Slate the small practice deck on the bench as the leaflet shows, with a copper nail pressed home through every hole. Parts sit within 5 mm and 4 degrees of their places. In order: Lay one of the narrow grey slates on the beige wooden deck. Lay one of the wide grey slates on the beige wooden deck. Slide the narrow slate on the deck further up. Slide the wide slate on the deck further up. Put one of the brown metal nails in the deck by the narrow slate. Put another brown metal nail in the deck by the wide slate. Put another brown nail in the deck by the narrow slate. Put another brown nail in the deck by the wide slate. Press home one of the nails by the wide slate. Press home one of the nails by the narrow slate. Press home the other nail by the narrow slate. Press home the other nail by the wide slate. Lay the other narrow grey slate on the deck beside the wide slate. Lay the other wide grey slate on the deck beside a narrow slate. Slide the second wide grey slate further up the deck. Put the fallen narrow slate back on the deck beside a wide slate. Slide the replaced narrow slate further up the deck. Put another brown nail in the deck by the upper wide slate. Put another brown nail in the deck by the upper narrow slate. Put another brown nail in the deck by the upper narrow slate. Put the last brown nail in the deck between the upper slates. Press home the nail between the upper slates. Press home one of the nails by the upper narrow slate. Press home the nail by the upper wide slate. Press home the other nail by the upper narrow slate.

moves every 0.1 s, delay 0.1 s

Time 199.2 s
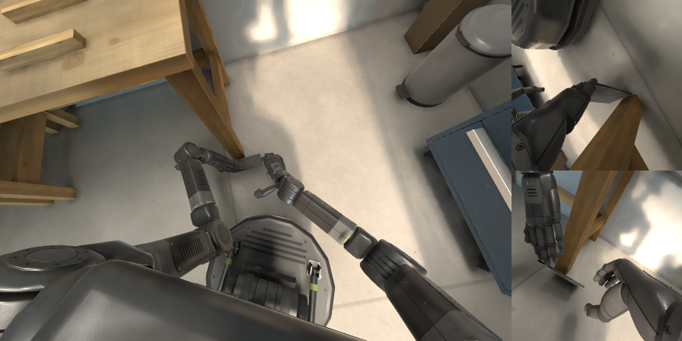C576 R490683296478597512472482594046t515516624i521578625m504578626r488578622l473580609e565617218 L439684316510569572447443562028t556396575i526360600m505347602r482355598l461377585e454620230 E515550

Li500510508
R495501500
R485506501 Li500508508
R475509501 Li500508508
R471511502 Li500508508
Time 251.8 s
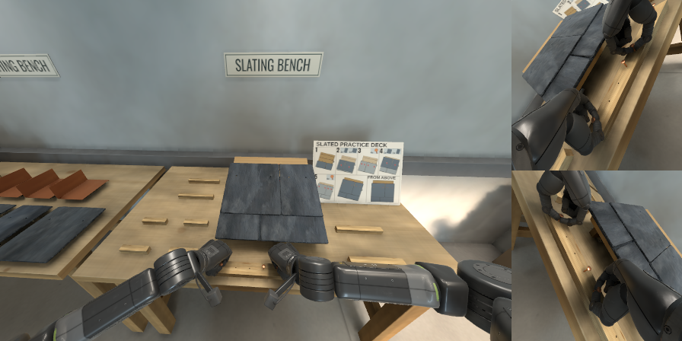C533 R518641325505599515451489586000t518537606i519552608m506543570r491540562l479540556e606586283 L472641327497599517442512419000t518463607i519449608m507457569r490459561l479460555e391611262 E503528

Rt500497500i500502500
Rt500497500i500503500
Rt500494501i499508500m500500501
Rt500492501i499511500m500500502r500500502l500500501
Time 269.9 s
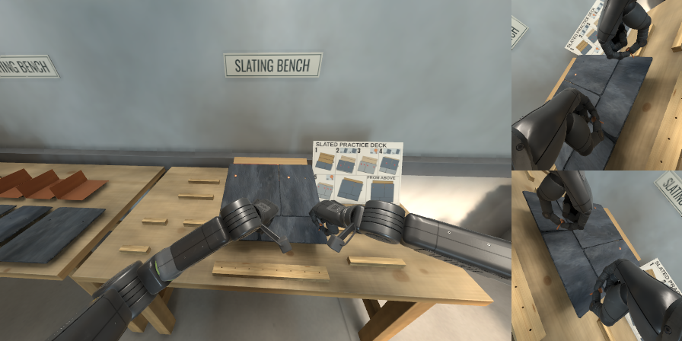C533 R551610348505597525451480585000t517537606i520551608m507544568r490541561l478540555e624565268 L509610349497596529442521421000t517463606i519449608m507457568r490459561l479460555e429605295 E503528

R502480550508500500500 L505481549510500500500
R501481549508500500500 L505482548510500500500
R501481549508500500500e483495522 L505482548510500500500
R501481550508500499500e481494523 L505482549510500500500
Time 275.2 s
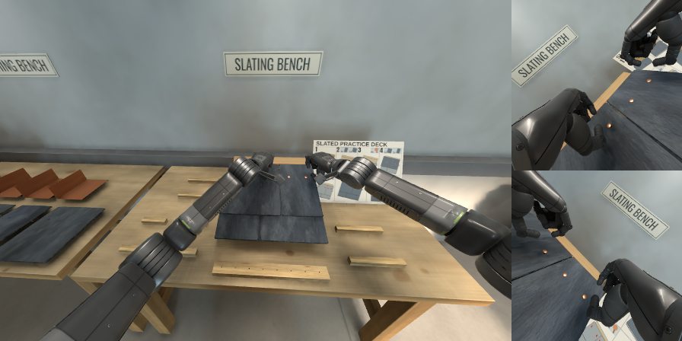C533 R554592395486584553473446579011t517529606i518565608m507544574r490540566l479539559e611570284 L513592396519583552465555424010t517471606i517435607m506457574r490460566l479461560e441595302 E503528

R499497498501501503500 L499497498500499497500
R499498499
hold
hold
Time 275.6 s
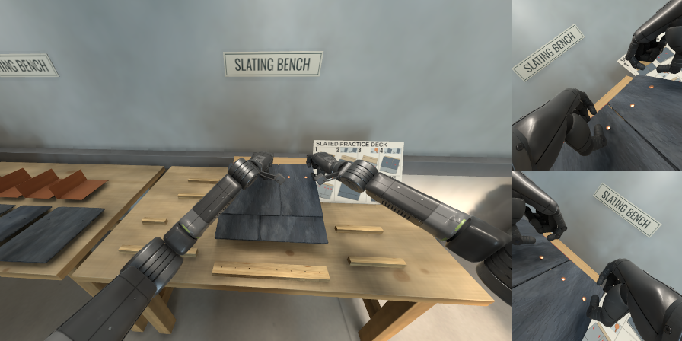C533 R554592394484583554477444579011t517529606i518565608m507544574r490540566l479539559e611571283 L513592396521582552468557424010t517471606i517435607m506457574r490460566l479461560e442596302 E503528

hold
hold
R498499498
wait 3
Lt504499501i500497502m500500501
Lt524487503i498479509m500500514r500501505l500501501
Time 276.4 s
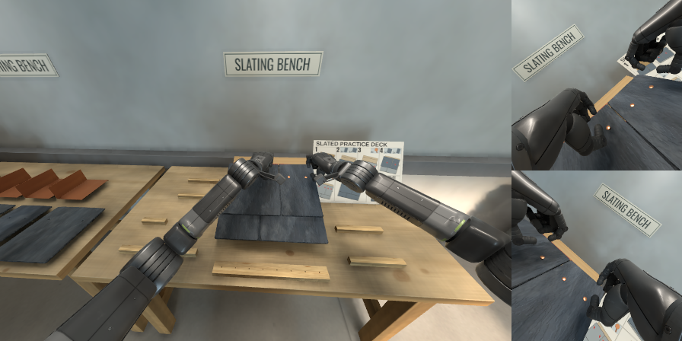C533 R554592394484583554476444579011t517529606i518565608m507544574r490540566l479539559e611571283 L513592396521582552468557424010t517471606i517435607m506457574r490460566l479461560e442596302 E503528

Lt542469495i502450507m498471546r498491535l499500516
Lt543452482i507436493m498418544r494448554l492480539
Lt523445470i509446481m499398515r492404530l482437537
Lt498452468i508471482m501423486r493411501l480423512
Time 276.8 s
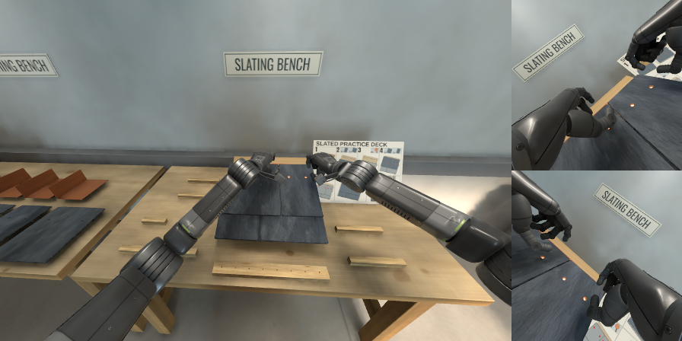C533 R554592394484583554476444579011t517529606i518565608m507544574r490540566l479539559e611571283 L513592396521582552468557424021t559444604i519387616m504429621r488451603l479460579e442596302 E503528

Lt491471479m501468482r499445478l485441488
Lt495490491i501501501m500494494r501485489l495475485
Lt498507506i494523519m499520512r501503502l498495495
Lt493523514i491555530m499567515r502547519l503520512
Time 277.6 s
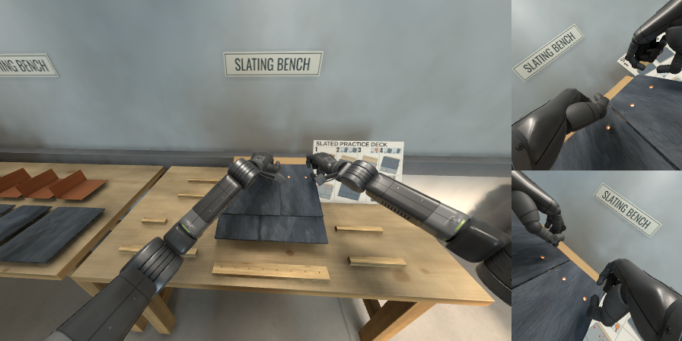C533 R554592394484583554476444579011t517529606i518565608m507544574r490540566l479539559e611571283 L513592396521582552468557424000t536439587i516443627m505454589r489456589l471453589e442596302 E503528

Lt490511495i500504499m500502493
Lt496502497m500500495r500500494l501501494
Rt504502501i499503502m500500501 Lt498502498r500499495l500500496
Rt524514503i499517509m499499515r500500505l500500501 Lt499501499i500501500m500500498
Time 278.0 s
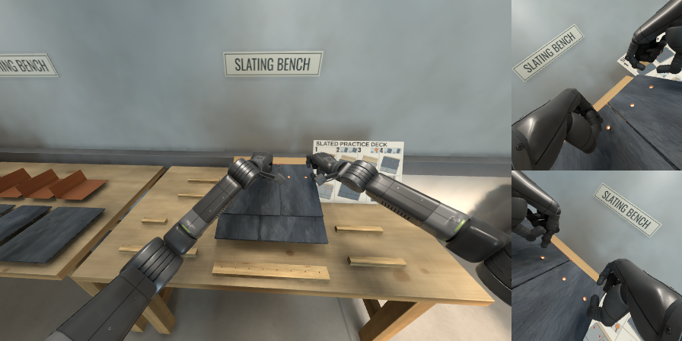C533 R554592394484583554476444579011t518529606i518565608m507544574r490540566l479539559e611571283 L513592396521582552468557424000t522455581i517451625m506456575r490460568l478462562e442596302 E503528

Rt542532496i500550506m497529546r498509535l500499513 Ll500499498
Rt543548482i508568491m497581544r493551554l492521540
Rt523555470i507552485m499602514r492596531l483564538
Rt497548468i508526485m501577486r494589501l481577514
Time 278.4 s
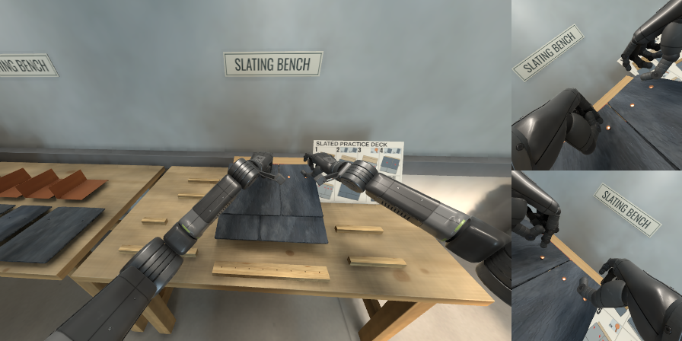C533 R554592394484583554476444579021t559556604i518613616m504572621r488549603l479539577e611571283 L513592396521582552468557424000t521456580i517452625m506456574r490460566l478461560e442596302 E503528

Rt487529480i504509492r499551482l487562486
Rt490511493i502501500m500506494l496526484
Rt497494505i495479517m499478513r501494504l499507494
Rt496479512i491446528m499428513r502457516l502480512
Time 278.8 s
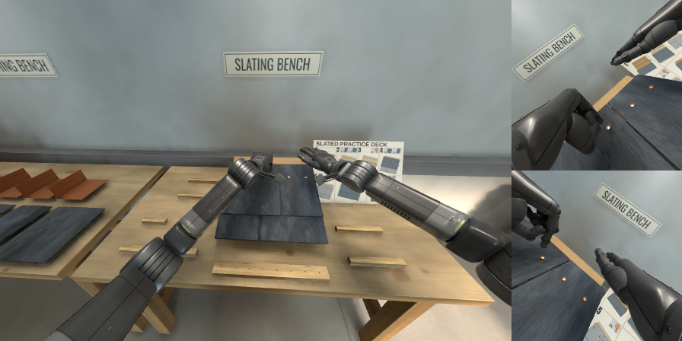C533 R554592394484583554476444579026t558603574i526640600m504648608r482638604l460619589e611571283 L513592396521582552468557424000t521456580i517452625m506456574r490460566l478461560e442596302 E503528

Rt485464513i492421521m501407484r506414497l511439511
Rt473456503i497431507m503425457r507416460l517423482
Rt472463495m502466458r505449451l514444460
Rl509479463
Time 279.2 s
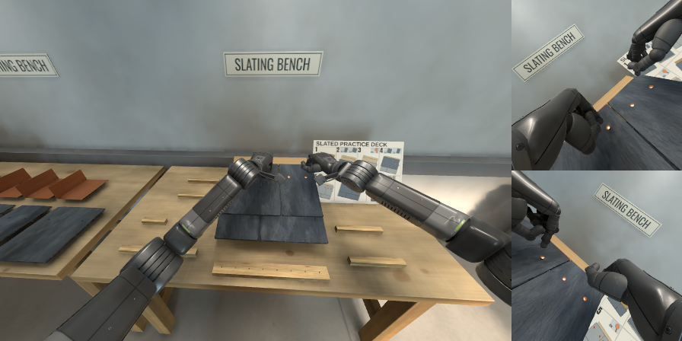C533 R554592394484583554476444579000t537563586i516557627m505547590r489544589l471546588e611571283 L513592396521582552468557424000t521456580i517452625m506456574r490460566l478461560e442596302 E503528

Rt490490497m500498493l503497486
Rt496497498i501495499m500500495r500500494l501500495
R499502501t498498499i500498500r500500495 L499502502
R499509505i500498499 L499509506
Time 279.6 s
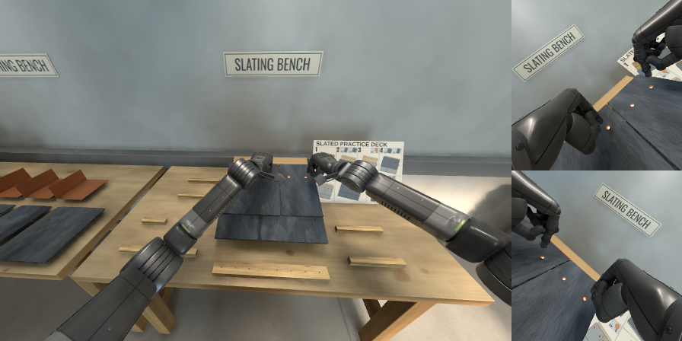C533 R554592394484583554476444579000t523546581i517549625m506544576r490540569l477538562e611572283 L513592396521582552468557424000t521456580i517452625m506456574r490460566l478461560e442596302 E503528

R499514508t498499499l500500499 L500514508
R499515509t499499499 L500515509
R499512506i500499500 L499511507500500499500
R499508503i500498500 L499508503
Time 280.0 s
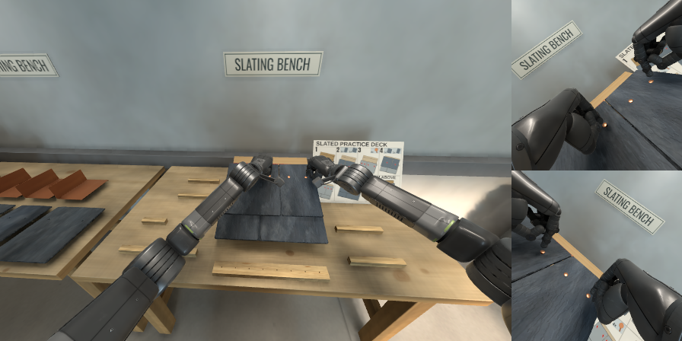C533 R554598397484583554476444579000t521545580i517548624m506544575r490540566l478539560e608574285 L513598400521583552468556424000t521456580i517452625m506456574r490460566l478461560e443597302 E503528

R499506501i500499500 L499506501
R499505501i500501500 L500505501
R499506501 L499505501i500501500
R499508502 L499508502
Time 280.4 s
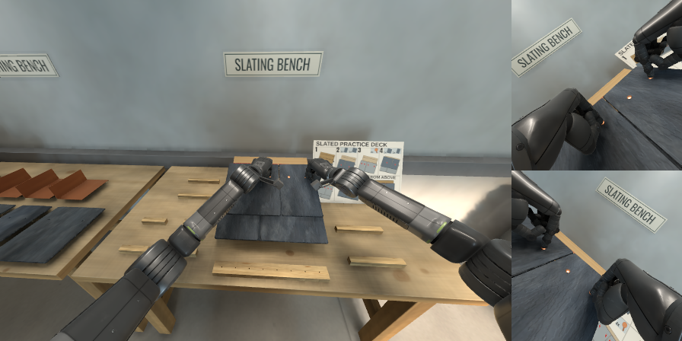C533 R554600399484582554476443579000t521544580i517546624m506544575r490540566l477539560e607575285 L514600401522582553468557424000t521456580i517452625m506456574r490460566l478461560e444597302 E503528

R499511503 L499510503
R500513504 L499512504
R500515504 L499514504
R499515504 L499515504
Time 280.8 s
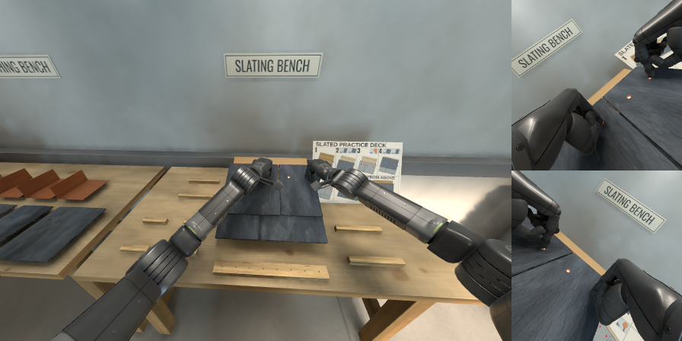C532 R554601401484582556476442578000t521544580i518545624m506544575r490540566l477539560e606576288 L514601403523581554469558425000t521456580i517452624m506456574r490460566l478461560e445598303 E503528

R499516504i499503501
L499515505
Ri499503501
Ri499504501
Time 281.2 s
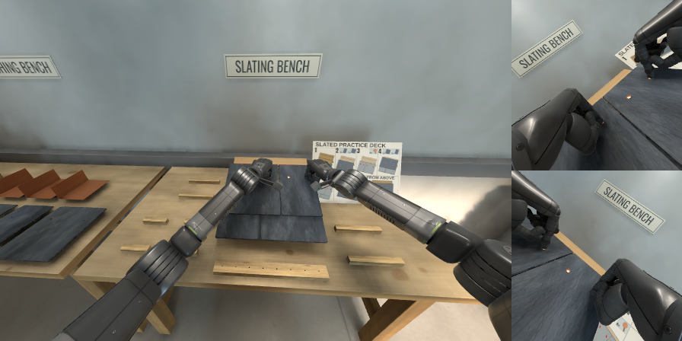C532 R554601401484581556477442578000t521544580i517546624m506544575r490540566l477539560e606577288 L514601403523581554469559425000t521456580i517452625m506456574r490460566l478461560e445598304 E503528

hold
R499513504 L499511503
R499508503 L499505501
R499503501 L499497499i500501500
R499498499 L499489497
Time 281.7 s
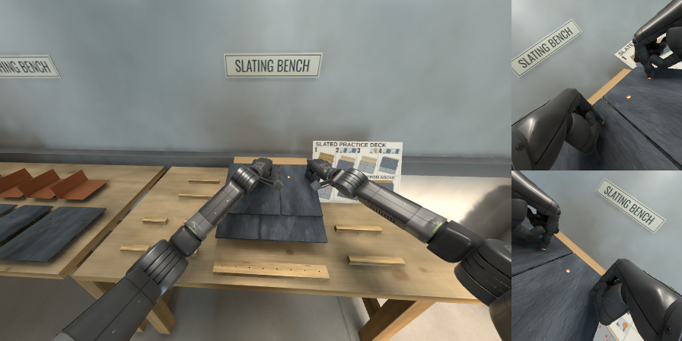C532 R554600400484582555476443579000t521544580i518545624m506544575r490540566l477539560e607576287 L514600402522582553469557424000t521456580i517452625m506456574r490460566l478461560e445597302 E503528

R498492496 L490483495
R497484494 L475482495e477494501
R489480493i499503501 L461486496i500499500
R476485494i500501500 L452492498
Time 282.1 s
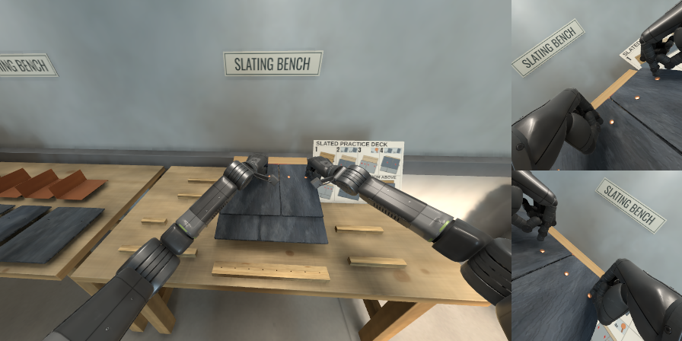C533 R553597397484583554477444579000t521544580i517547624m506544575r490540566l477539560e607575285 L507595400522582552468557424000t521456580i517453624m506456574r490460566l478461560e439596301 E503528

R467493498i500502501e485502511 L448498500
R465496500i500501500e482502513 L447498502i500501500
R470499501e483504511 L452499502i500502500
R478504501e485506509 L461501501i500501500
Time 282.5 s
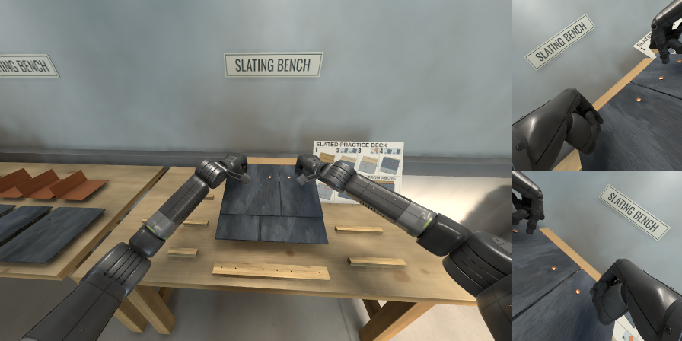C533 R541594397484583554476444579000t521544580i518546624m506544575r490540566l477539560e603575289 L486594400522582552469557424000t521456580i517452624m506456574r490460566l478461560e424596299 E503528

R488508502 L473505502i500499500
R495511503i500502501 L487511504
R499512503 L496514504
R501509503 L500512503i500498501
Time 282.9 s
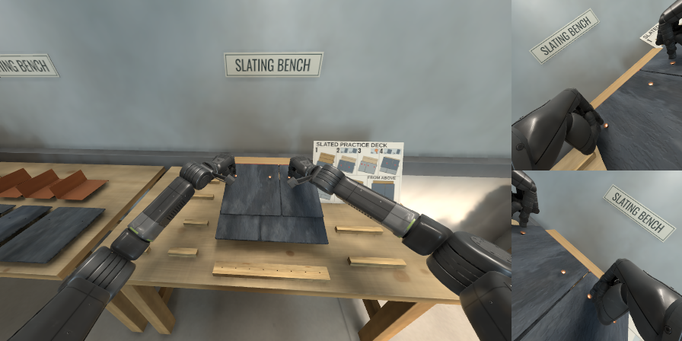C533 R536598399484583554476444579000t521544580i518546624m506544575r490540566l477539560e599577291 L476598402522582552468557424000t521456580i518454624m506456574r490460566l478461560e416596296 E503528

R501506502 L501507502i500498501
R500505501 L501506501
R500506500 L500506501
R500508501i499501500 L500508502i499498500
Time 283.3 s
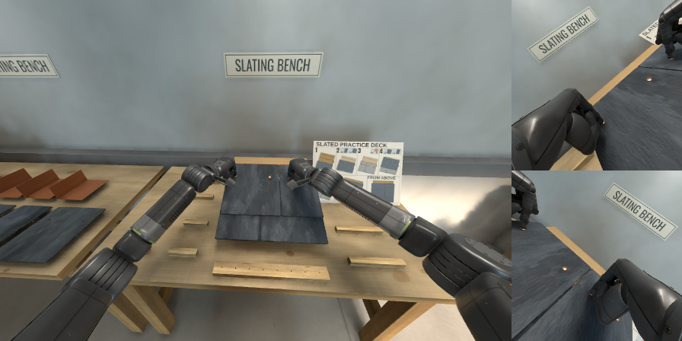C532 R536601400484582555476443579000t521544580i518548625m506544575r490540566l477539560e597579292 L477600404522582553469557424000t521456580i518453624m506456574r490460566l478461560e417597297 E503528

R500510503 L500511503
R501513504 L500513504
R501515504i499502501 L500515504i499498501
R501515504 L500516504i499499501
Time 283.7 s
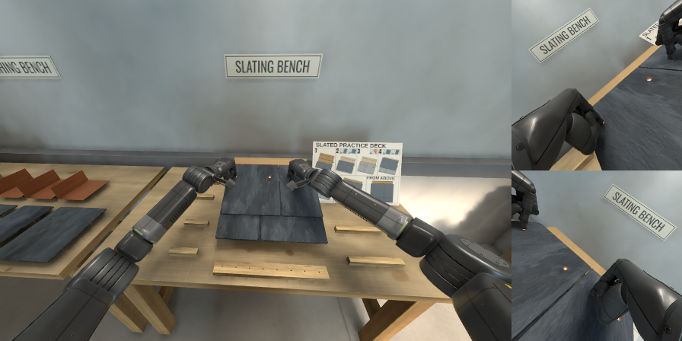C532 R536601402483581556476442578000t521544580i517548624m506544575r490540566l477539560e596580294 L477601405523581554469558425000t521456580i517453624m506456574r490460566l478461560e418597298 E503528

R501516504 L500516505i499497501
Ri499500500
Ri500499500
hold
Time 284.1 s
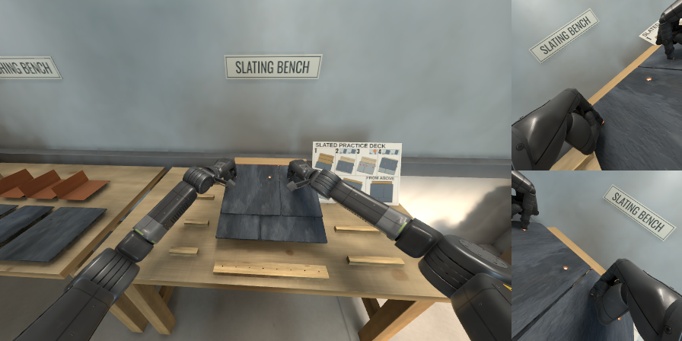C532 R536601402483581556476442578000t521544580i517549625m506544575r490540566l477539560e596581294 L477601406523581554469559425000t521456580i517452625m506456574r490460566l478461560e418598299 E503528

hold
R501509503 L500510503
R501503500i500499500 L500504501
R500495498 L500497499
R501488495 L499491496
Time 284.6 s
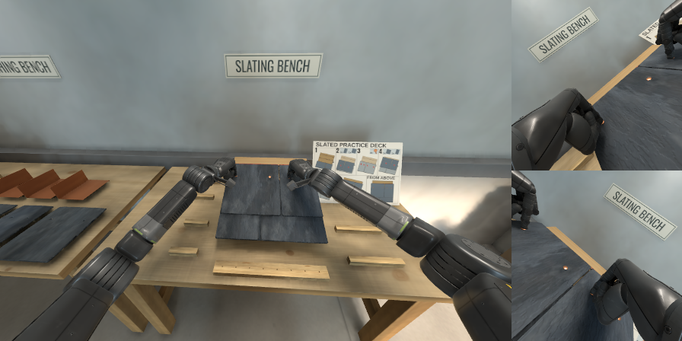C533 R536600400484582554476443579000t521544580i517548625m506544575r490540566l477539560e597579292 L477601404522582553468557424000t521456580i517452625m506456574r490460566l478461560e418597297 E503528

R505479489i500499500 L498482491i500499500
R511475481e519487491 L496475484
R522481473i500501500e529490482 L491479473i500501500
R531492469e533495475 L486490464i500502500
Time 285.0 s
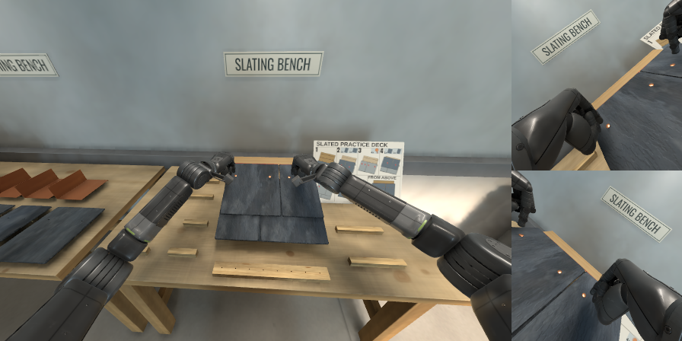C533 R541592393484582555476443579000t521544580i517547624m506544575r490540566l478539560e605575287 L475593397522582553469557424000t521456580i517451625m506456574r490460566l478461560e413596294 E503528

R534498470e532497472 L483497464
R532498473e529496472 L484498467i500501500
R524499479e522496477 L488500474
R517500485e514497484 L491499482
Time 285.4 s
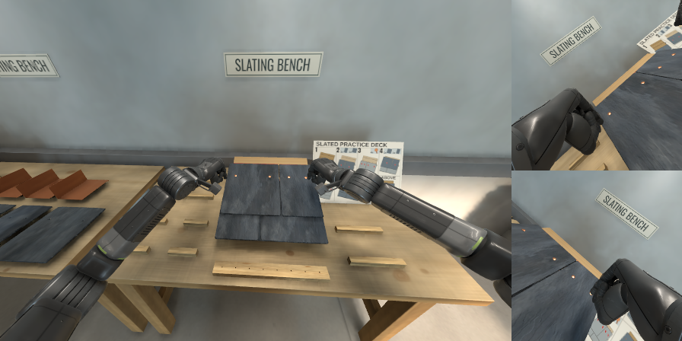C533 R553592383484582555476443579000t521544580i517548624m506544575r490540566l478539560e615574278 L469592385522582553469557424000t521456580i517453624m506456574r490460566l478461560e404599288 E503528

R508500492e507498492 L495499490
L498500496
hold
hold
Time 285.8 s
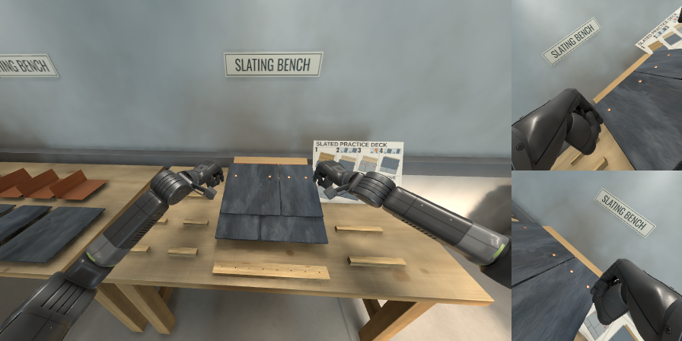C533 R556592380484583554476444579000t521544580i517548624m506544575r490540566l478539560e619573274 L467592381522582552468557424000t521456580i517452625m506456574r490460566l478461560e401600285 E503528

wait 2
R501499499
L500499499
R501499499
hold
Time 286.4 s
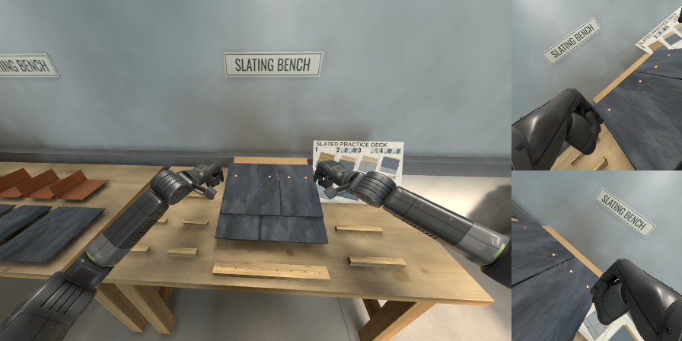C533 R557592380484583554476444579000t521544580i517548624m506544575r490540566l478539560e619573274 L467592381522582552468557424000t521456580i517452625m506456574r490460566l478461560e401600285 E503528

hold
hold
R505495489499499499500 L495495490498501501500
R510491478497499499500 L490491481496502502500
R515487468495498499500 L485486473496502502500
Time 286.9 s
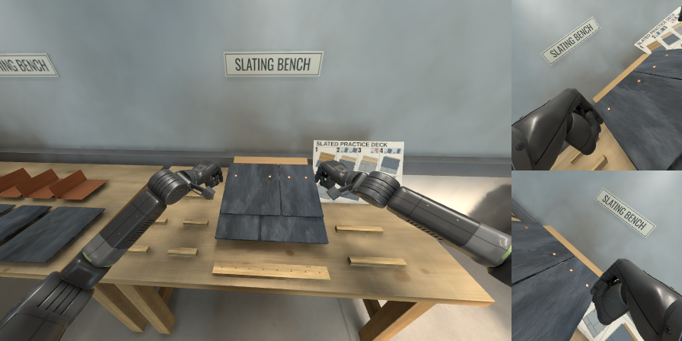C533 R558591377484583553475445580000t521544580i517548624m506544575r490540566l478539560e621572272 L466591379522584550467555423000t521456580i517452625m506456574r490460566l478461560e400599284 E503528

R517486463494498498500 L482485468495502503500
R519484460493497497500 L481485466493502503500
R519484460493497498500 L480484466493503503500
R520484460493497498500 L480484466493503503500e474478484
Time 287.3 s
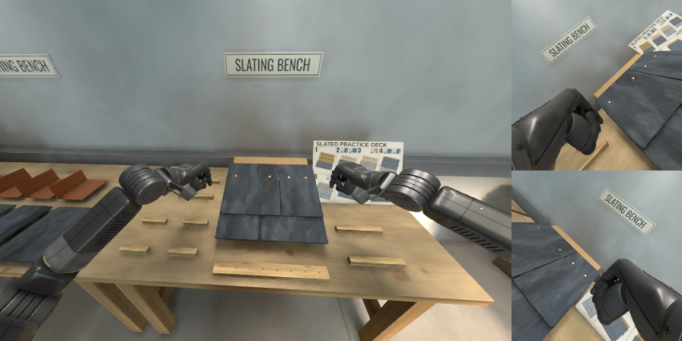C533 R566585362485588545471453583000t521544580i517548624m506544575r490540566l478539560e629566261 L459585366520588543463547420000t521456580i517452625m506456574r490460566l478461560e390593280 E503528

R519485461493497498500 L480484465493503503500
R518485462493497498500 L482485467493503503500
R517486466494498498500 L484488472494503503500
R514489473495498498500 L487489478495502502500
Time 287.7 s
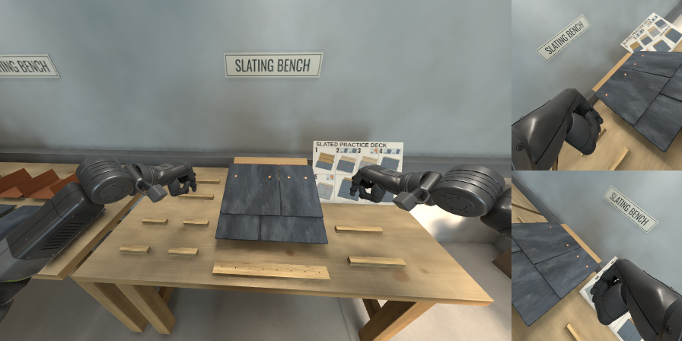C532 R574580346486592536467461586000t521544580i517548624m506544575r490540566l478539560e635560248 L451580352517592534458538418000t521456580i517452625m506456574r490460566l478461560e380585273 E503528

R509493481496498499500 L491493485
R504496490 L496496492
R501498497 L498499498499500500500
hold
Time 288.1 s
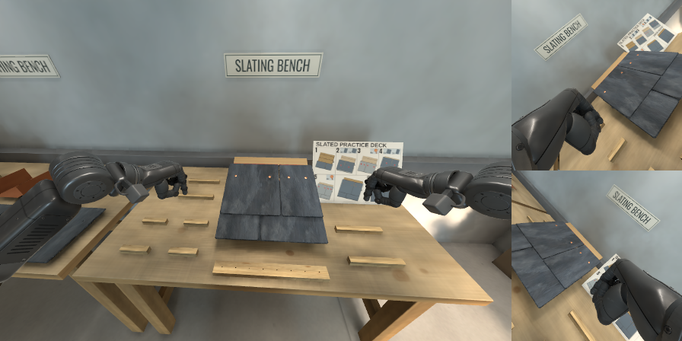C532 R577577339487594532465465587000t521544580i517548624m506544575r490540566l478539560e637558240 L447577346517594531456535417000t521456580i517452625m506456574r490460566l478461560e376581269 E503528

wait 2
L500499499
Lt500500502i500497501m500500501
Lt499502518i499483504m500499511r500501505l500500501
Lt497519538i500464504m499491531r499499525l501503514
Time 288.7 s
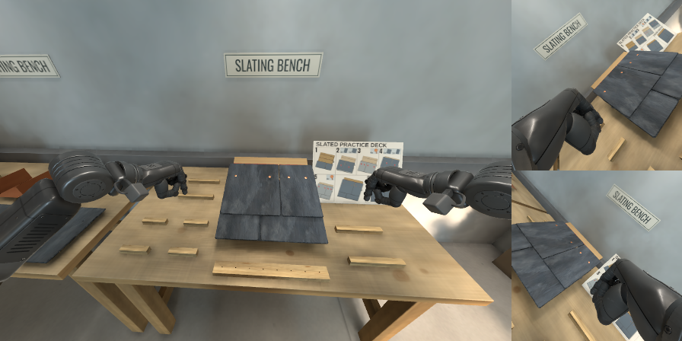C532 R577577339487594532465465587000t521544580i517548624m506544575r490540566l478539560e637558240 L447577346517594530456534417000t521456582i517450625m506457575r490460566l478461560e376581269 E503528

Lt495542540i502454500m498463546r498473550l499490539
Lt495552524i504460496m498441537r497446550l494458546
Lt498537507i504474495m499448518r498437528l493437528
Lt499518499m500475503r500464506l496446504
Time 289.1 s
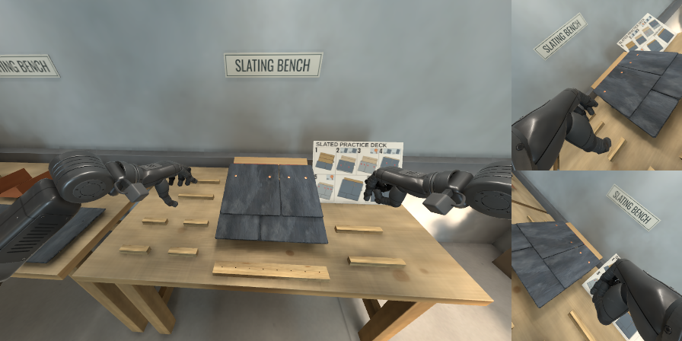C532 R577577339487594532465465587000t521544580i517548624m506544575r490540566l478539560e637558240 L447577346517594530456534417077t515500625i519403627m504412625r488424622l475438606e376581269 E503528

Lt500507498m500490499r500482498l500475495
Lt500503499m500496500r500492498l501492497
Ri500498499 Lr500494499l500496498
Rt500500503i500502501 Lt500501500l499496498
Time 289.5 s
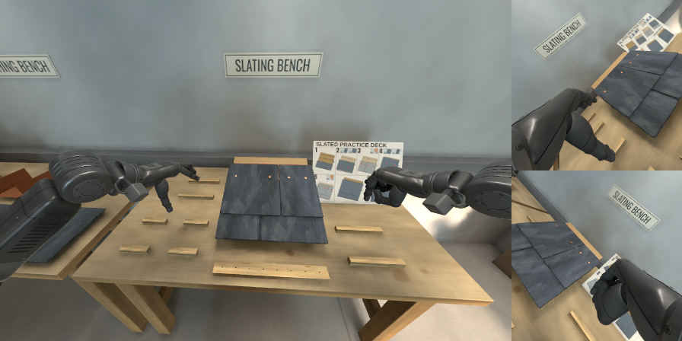C532 R577577339487594532465465587000t521544580i517548624m506544575r490540566l478539560e636558240 L447577346517594530456534417096t515511623i521397625m504394625r487395622l473399604e376581269 E503528

Rt499498518i499517504m500500512r500499505l500500501
Rt496480538i500533505m499516536r499504529l501497516
Rt494452540i501545501m498540547r497533552l499513540
Rt495447524i504540497m499555535r496561547l495547545
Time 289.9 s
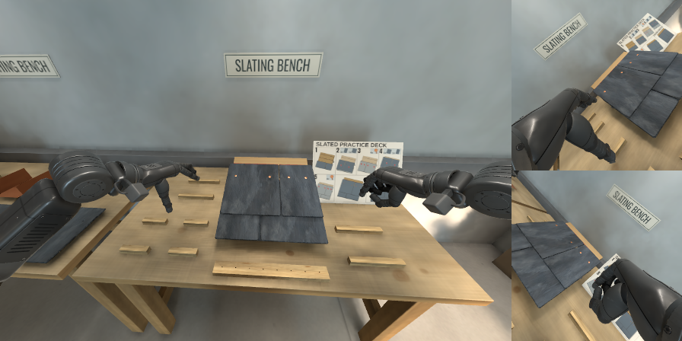C532 R577577339487594532465465587010t519536609i517571629m505550601r491539585l478535570e636558240 L447577346517594530456534417096t515512623i521397625m504394625r488393622l472395602e376581269 E503528

Ri502524496r496555526l492566525
Ri503513496m500521502r501533504l497548504
Rt500495498i502505498m500511499r501513498l499524493
Rt500498499m500508500r501509498l501509496
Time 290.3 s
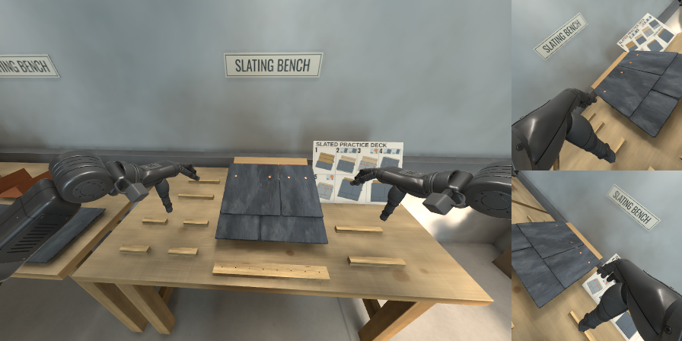C532 R577577339487594532465465587096t515489623i520603625m504599625r487599623l472598606e637558240 L447577346517594530456534417096t515512623i521397625m504394625r488393622l472395602e376581269 E503528

hold
hold
hold
hold
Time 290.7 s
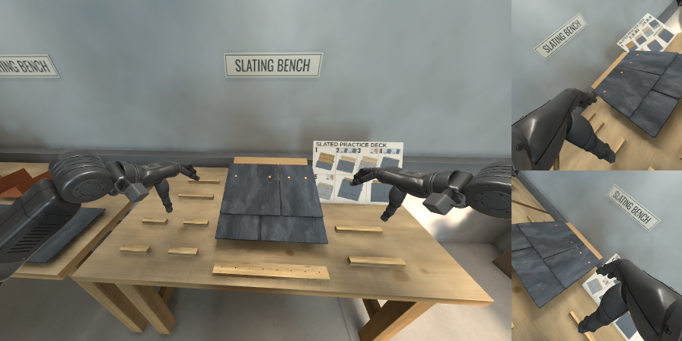C532 R577577339487594532465465587096t515488623i521601626m504606625r487607622l473603603e636558240 L447577346517594530456534417096t515512623i521397625m504394625r488393622l472395602e376581269 E503528

hold
hold
hold
hold
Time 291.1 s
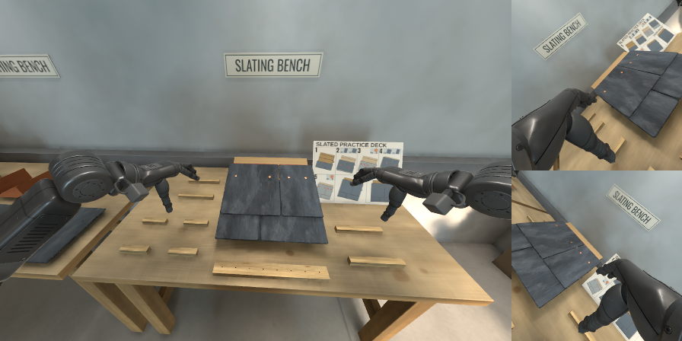C532 R577577339487594532465465587096t515488623i521601626m504606625r487607622l473603603e636558240 L447577346517594530456534417096t515512623i521397625m504394625r488393622l472395602e376581269 E503528

hold
